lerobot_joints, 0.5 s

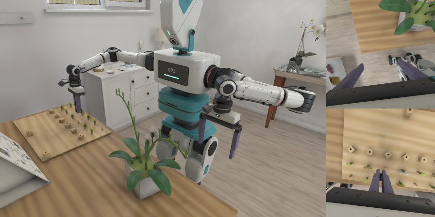R joints 101 81 -110 89 -89 78 10, 427 -524 118, 5 0 -100, -3 -100 0, 9. L joints 127 93 -112 136 -80 101 -135, 280 359 218, 0 0 -100, 0 -100 0, 128. Torso joints 393. Base. Camera 929 673 713, -66 -61 -43, -69 72 2
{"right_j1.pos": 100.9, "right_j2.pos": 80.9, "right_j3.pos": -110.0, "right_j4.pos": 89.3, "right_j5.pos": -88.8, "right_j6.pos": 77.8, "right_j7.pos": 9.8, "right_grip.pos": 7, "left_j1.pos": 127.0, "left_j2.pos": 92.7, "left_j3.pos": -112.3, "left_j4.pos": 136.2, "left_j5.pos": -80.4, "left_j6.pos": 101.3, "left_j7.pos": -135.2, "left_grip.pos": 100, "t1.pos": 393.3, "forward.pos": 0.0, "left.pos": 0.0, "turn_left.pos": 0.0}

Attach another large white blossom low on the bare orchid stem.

{"right_j1.pos": 109.5, "right_j2.pos": 81.2, "right_j3.pos": -104.6, "right_j4.pos": 112.7, "right_j5.pos": -86.5, "right_j6.pos": 91.1, "right_j7.pos": 35.4, "right_grip.pos": 0, "left_j1.pos": 127.0, "left_j2.pos": 92.7, "left_j3.pos": -112.3, "left_j4.pos": 136.1, "left_j5.pos": -80.4, "left_j6.pos": 101.3, "left_j7.pos": -135.3, "left_grip.pos": 100, "t1.pos": 393.4, "forward.pos": 0.0, "left.pos": 0.0, "turn_left.pos": 0.0}
